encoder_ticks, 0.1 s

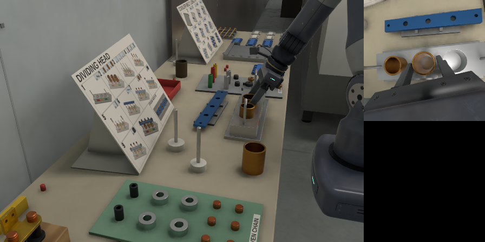R joints 52 29 115 53 33 -106, 370 -236 73, 48 9 -87, 17 -99 0, 59. Torso joints 548. Base. Camera 284 873 551, 25 -85 -46, -96 -28 -1
2635,2377,3353,2646,2423,846,59,548,0,0,2048

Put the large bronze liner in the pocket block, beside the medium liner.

2630,2330,3350,2588,2450,919,59,548,0,0,2048
